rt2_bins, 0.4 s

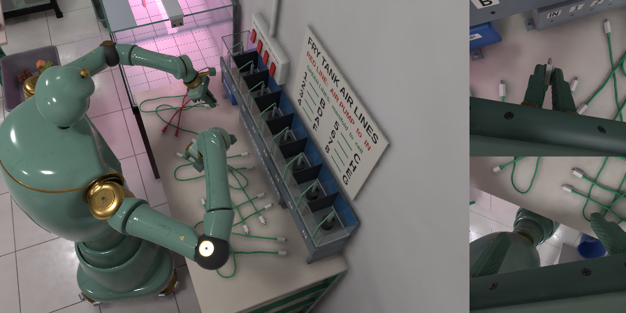R 356 -242 255, -8 25 -96, 24 -93 -27, 110. L 596 43 132, 36 -39 -85, -73 -69 0, 12. Base. Camera 46 -800 1351, 33 41 -85, 80 -60 2

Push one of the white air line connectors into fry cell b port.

0 128 128 128 128 128 128 0 154 144 137 126 127 214 255 128 128 128
